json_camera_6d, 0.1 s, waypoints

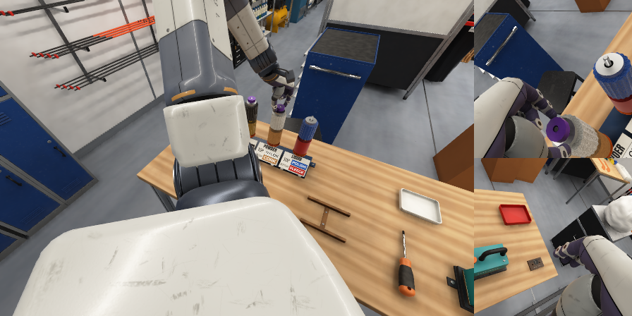R 576 202 82, 0 65 76, 98 -15 13, 96, tips 15 -12 123, 21 106 124, 4 106 125, -13 107 122, -28 104 102. L 162 -194 707, 1 66 75, -81 44 -38, 22, tips 15 -21 124, 15 -73 125, 6 -43 74, -10 -40 66, -22 -39 59. Base. Head 79 49. Camera 649, 0 -65 -76
{"right": {"position": [0.576, 0.202, 0.082], "rotation": [-0.194, -0.744, 0.639, 0.981, -0.148, 0.126], "gripper": 0.096, "thumb": [0.015, -0.012, 0.123], "index": [0.021, 0.106, 0.124], "middle": [0.004, 0.106, 0.125], "ring": [-0.013, 0.107, 0.122], "little": [-0.028, 0.104, 0.102]}, "left": {"position": [0.162, -0.194, 0.707], "rotation": [0.581, 0.609, -0.540, -0.814, 0.439, -0.381], "gripper": 0.022, "thumb": [0.015, -0.021, 0.124], "index": [0.015, -0.073, 0.125], "middle": [0.006, -0.043, 0.074], "ring": [-0.010, -0.040, 0.066], "little": [-0.022, -0.039, 0.059]}, "base": [0.000, 0.000, 0.000], "head": [1.374, 0.862]}

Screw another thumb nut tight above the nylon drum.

{"right": {"position": [0.577, 0.202, 0.082], "rotation": [-0.195, -0.745, 0.639, 0.981, -0.147, 0.127], "gripper": 0.096, "thumb": [0.015, -0.012, 0.123], "index": [0.021, 0.106, 0.124], "middle": [0.004, 0.106, 0.125], "ring": [-0.013, 0.107, 0.122], "little": [-0.028, 0.104, 0.102]}, "left": {"position": [0.163, -0.194, 0.707], "rotation": [0.828, 0.426, -0.364, -0.561, 0.627, -0.541], "gripper": 0.022, "thumb": [0.016, -0.022, 0.124], "index": [0.015, -0.072, 0.125], "middle": [0.006, -0.044, 0.074], "ring": [-0.010, -0.040, 0.065], "little": [-0.022, -0.039, 0.059]}, "base": [-0.001, 0.000, -0.001], "head": [1.371, 0.862]}
